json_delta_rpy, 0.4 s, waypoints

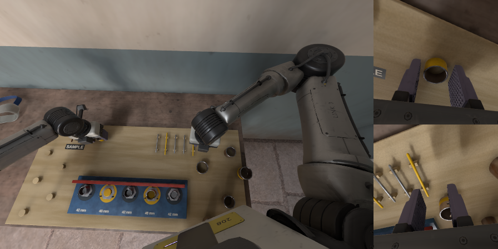R 303 -112 97, 0 0 -100, -47 -88 1, 35. L 486 298 36, 0 1 -100, -17 -99 -1, 43. Base. Head -19 69. Camera 213 -18 587, 34 -12 -93, -33 -95 0

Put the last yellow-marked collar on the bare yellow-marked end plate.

{"left": {"position": {"x": 0.0, "y": 0.0, "z": 0.2}, "grip": 0.00}}
